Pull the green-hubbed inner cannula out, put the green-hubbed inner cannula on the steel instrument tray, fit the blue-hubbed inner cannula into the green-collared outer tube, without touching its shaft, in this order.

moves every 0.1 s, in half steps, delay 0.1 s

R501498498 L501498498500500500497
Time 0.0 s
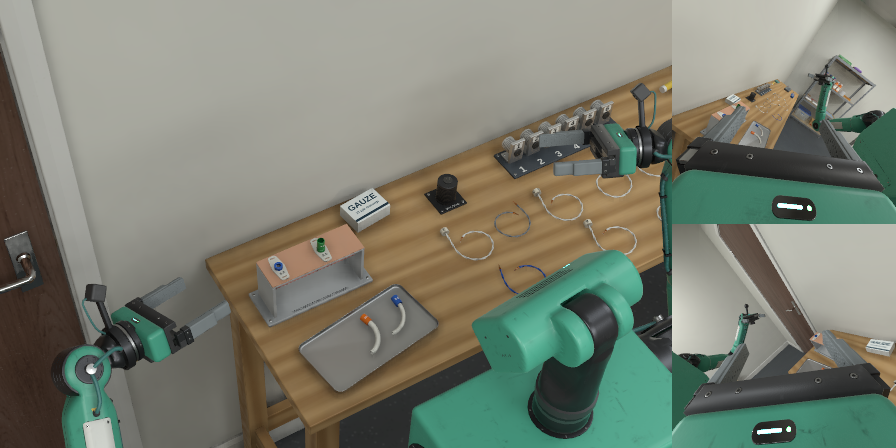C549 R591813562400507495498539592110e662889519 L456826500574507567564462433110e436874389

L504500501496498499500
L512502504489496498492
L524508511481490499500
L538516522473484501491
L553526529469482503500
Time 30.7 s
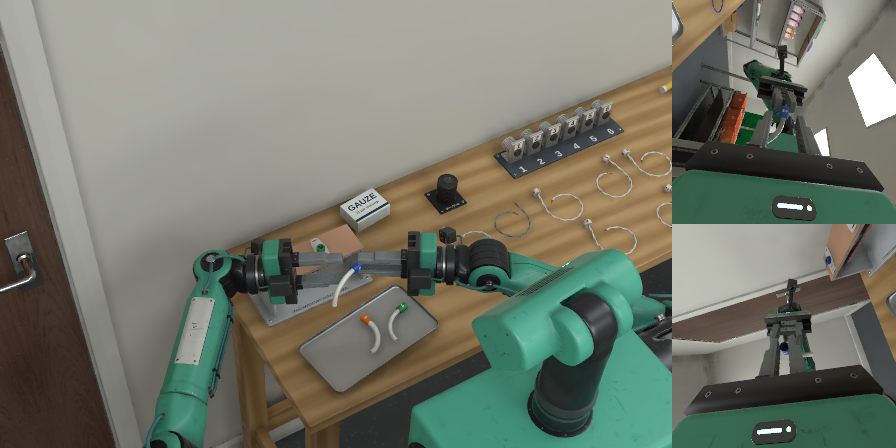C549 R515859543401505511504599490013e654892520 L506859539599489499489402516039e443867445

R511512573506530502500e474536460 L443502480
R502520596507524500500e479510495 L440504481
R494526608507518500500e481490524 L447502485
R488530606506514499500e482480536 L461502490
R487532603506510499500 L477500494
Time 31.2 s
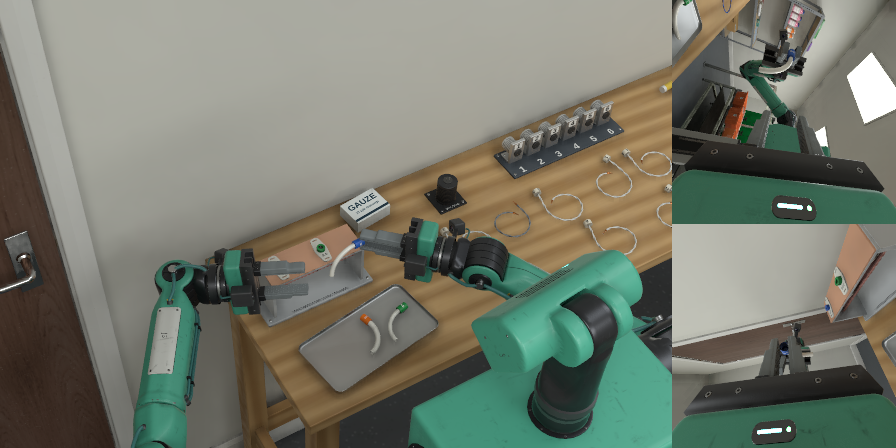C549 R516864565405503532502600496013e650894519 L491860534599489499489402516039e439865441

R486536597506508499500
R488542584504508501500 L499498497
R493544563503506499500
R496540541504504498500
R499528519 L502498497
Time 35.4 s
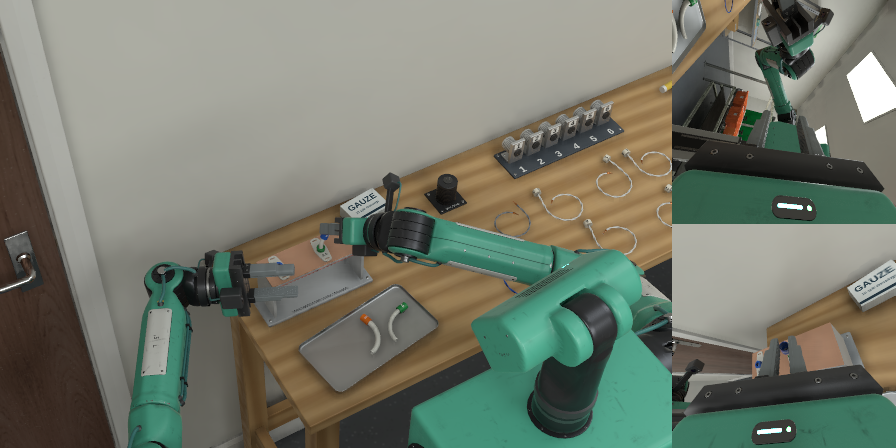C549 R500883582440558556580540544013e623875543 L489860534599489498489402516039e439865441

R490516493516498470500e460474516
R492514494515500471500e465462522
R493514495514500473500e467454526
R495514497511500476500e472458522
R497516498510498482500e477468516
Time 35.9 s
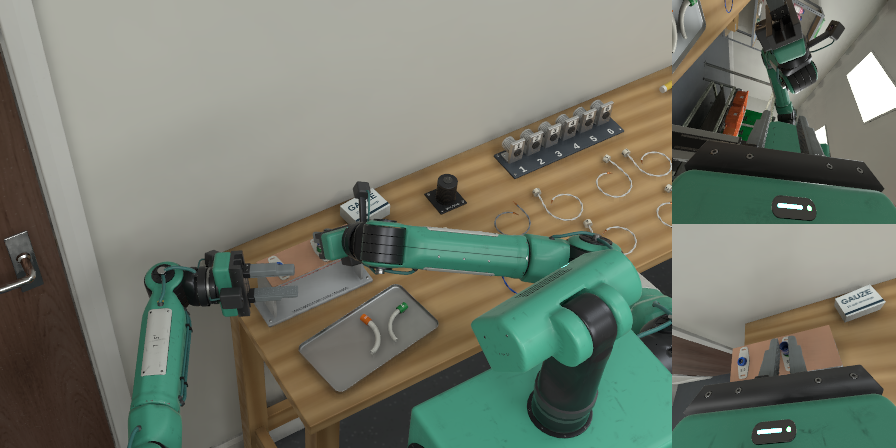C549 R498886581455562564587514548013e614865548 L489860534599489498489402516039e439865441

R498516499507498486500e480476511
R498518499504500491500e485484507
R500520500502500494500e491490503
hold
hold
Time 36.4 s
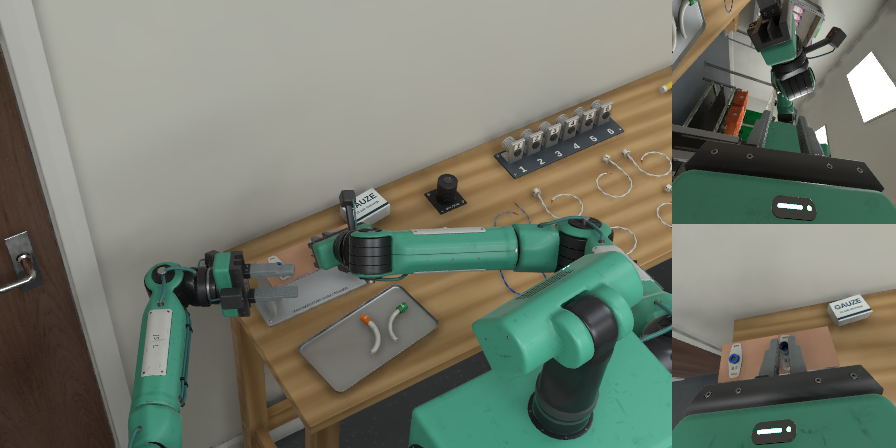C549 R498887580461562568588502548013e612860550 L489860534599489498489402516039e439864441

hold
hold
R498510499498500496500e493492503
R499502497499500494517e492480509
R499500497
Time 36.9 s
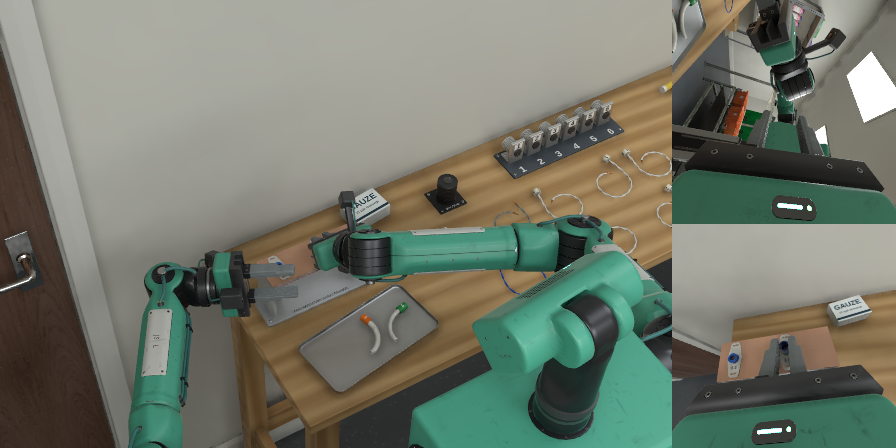C549 R498888580463563568588500548023e611858551 L489861534599489498489402516039e439865441

hold
hold
R505492496499498502503
R511486488e504482508
R518476478500500500508e509466516
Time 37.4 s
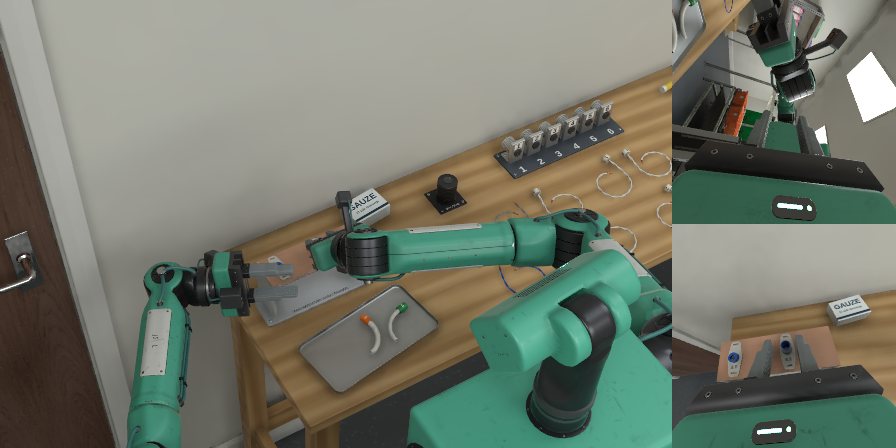C549 R498887580462563568587500549033e612856552 L489860534599489498489402516039e439865441

R527460468e513466516
R536448459500500500504e518476512
R542440456
R541444458
R534454465
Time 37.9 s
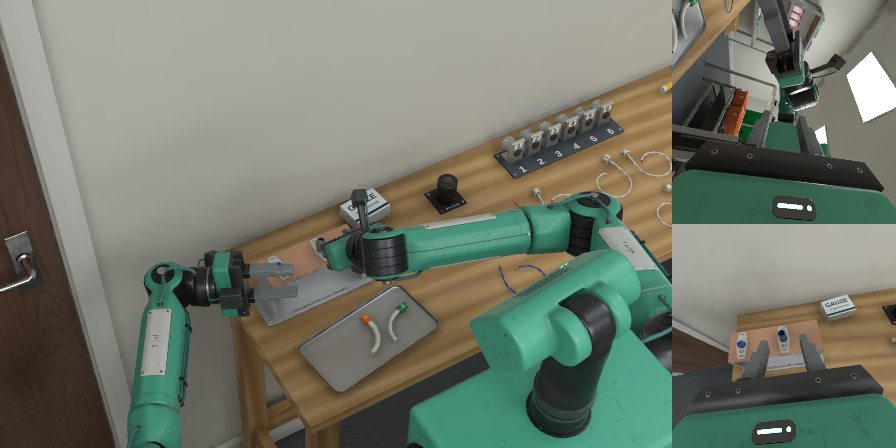C549 R506875570462563568587500549045e617850555 L489860534599489498489402516039e439865441

R523466474
R512482486
R506492495
hold
hold
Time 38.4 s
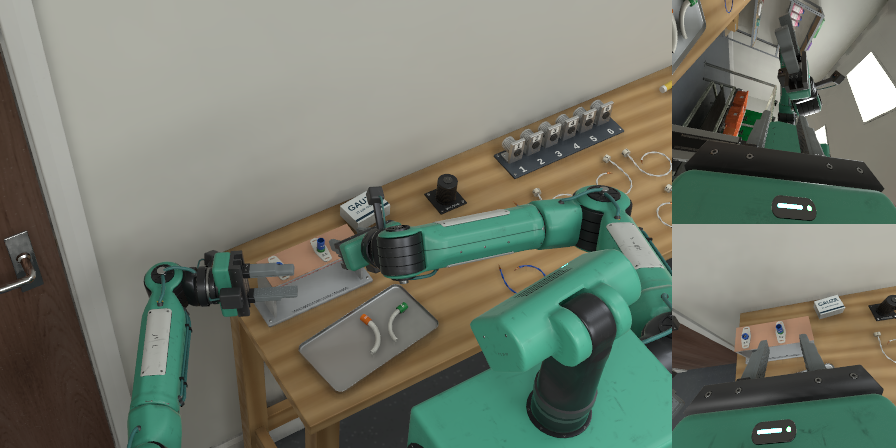C549 R510870566462563568587500549045e619848556 L489860534599489498489402516039e439865441

hold
hold
hold
hold
hold
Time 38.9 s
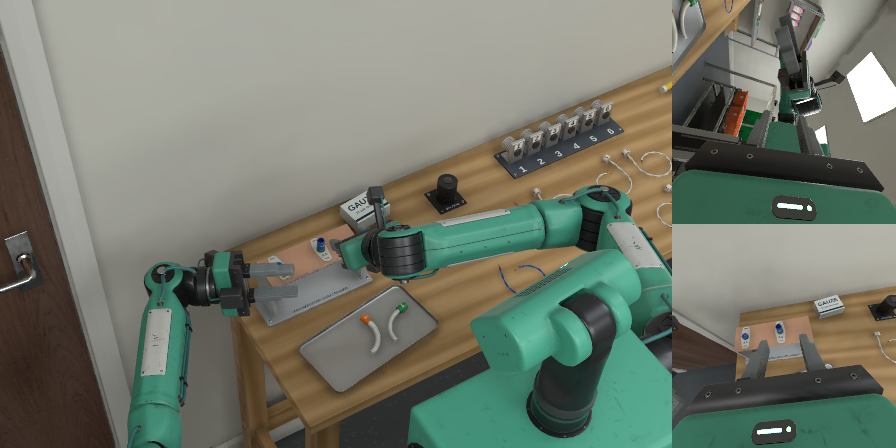C549 R510870566462563568587500549045e619848556 L489860534599489498489402516039e439865441

hold
hold
hold
hold
hold
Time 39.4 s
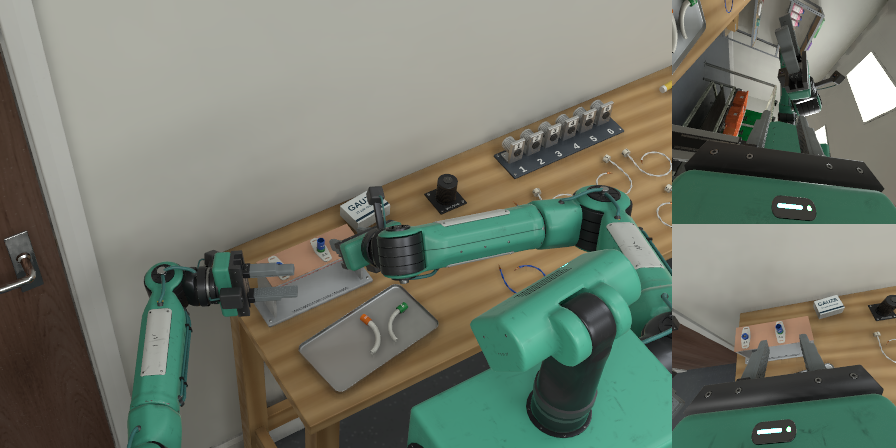C549 R510870566462563568587500549045e619848556 L489860534599489498489402516039e439865441

done
